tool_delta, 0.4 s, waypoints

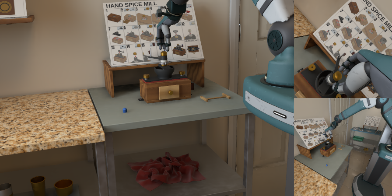R 62 216 1472, 0 100 1, -39 -1 92, 35, tips 15 22 124, 21 71 125, 4 72 125. Base. Camera 1273, -1 28 96, 100 5 0

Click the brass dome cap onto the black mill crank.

R500491511500500500501t500499500i500501500m500500500
